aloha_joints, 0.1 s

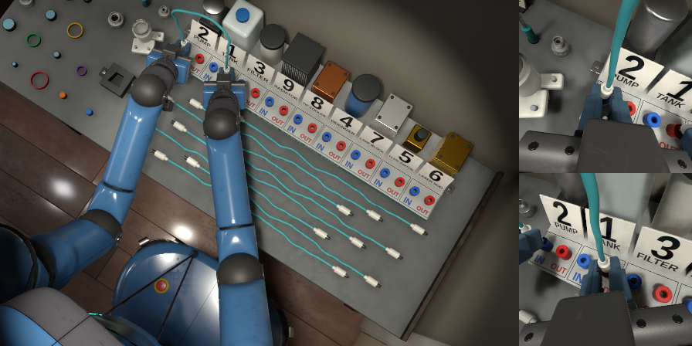R joints -39 31 65 -8 -49 11, 640 204 74, 63 37 -68, 51 -86 0, 14. L joints 11 9 97 -2 -59 3, 642 330 73, 71 17 -68, 24 -97 0, 13. Torso joints 641. Base. Camera 274 -115 1497, 14 9 -99, 52 -86 0
[0.187, 0.162, 1.692, -0.043, -1.036, 0.057, 0.14, -0.676, 0.537, 1.131, -0.137, -0.854, 0.187, 0.14, 0.641, 0.000, 0.000, 0.000]

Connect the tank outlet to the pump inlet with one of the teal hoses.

[0.188, 0.170, 1.639, -0.043, -1.009, 0.057, 0.00, -0.674, 0.553, 1.060, -0.136, -0.814, 0.191, 0.00, 0.641, 0.000, 0.000, 0.000]
